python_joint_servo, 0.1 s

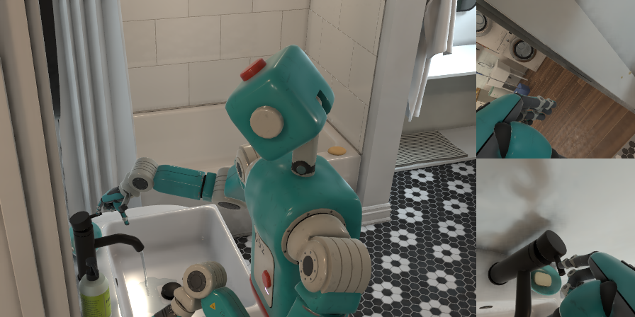R joints -6 43 28 83 30 -58 17, 277 -461 308, 4 -4 -100, 76 -64 6, 48, tips 10 -8 81, 9 71 81, 4 29 49, -6 27 44, -14 26 39. L joints 16 7 -59 120 -15 -102 55, 253 -25 327, 0 0 -100, -100 0 0, 63, tips 10 8 81, 14 -69 82, 3 -70 83, -8 -70 80, -19 -69 68. Torso joints 615. Camera 392 751 1178, -29 -81 -51, -95 31 3
right.servo_j([-0.111, 0.744, 0.495, 1.447, 0.521, -1.011, 0.296])
right.gripper.move(0.048)
right.move_thumb(0.010, -0.008, 0.081)
right.move_index(0.009, 0.071, 0.081)
right.move_middle(0.004, 0.029, 0.049)
right.move_ring(-0.006, 0.027, 0.044)
right.move_little(-0.014, 0.026, 0.039)
left.servo_j([0.287, 0.125, -1.033, 2.095, -0.262, -1.787, 0.960])
left.gripper.move(0.063)
left.move_thumb(0.010, 0.008, 0.081)
left.move_index(0.014, -0.069, 0.082)
left.move_middle(0.003, -0.070, 0.083)
left.move_ring(-0.008, -0.070, 0.080)
left.move_little(-0.019, -0.069, 0.068)
torso.move(0.615)

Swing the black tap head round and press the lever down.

right.servo_j([-0.088, 0.768, 0.494, 1.406, 0.546, -1.006, 0.271])
right.move_index(0.010, 0.070, 0.082)
right.move_ring(-0.007, 0.027, 0.044)
right.move_little(-0.014, 0.025, 0.039)
